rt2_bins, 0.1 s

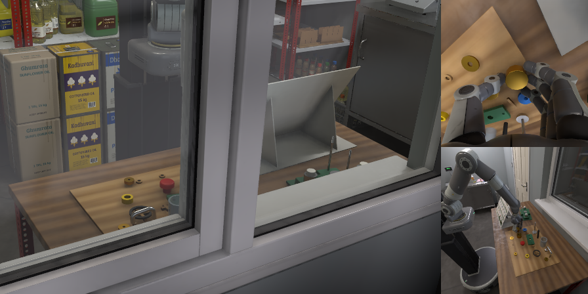R 549 -92 867, 0 0 -100, 60 80 0, 42, tips 0 -29 175, 30 26 176, 0 36 179, -30 25 176. Base. Camera 1800 -945 1641, -75 51 -43, 54 84 6

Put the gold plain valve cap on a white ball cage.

0 130 129 140 128 128 130 210 128 128 128 128 128 128 128 127 127 128 128 128 128 128 128
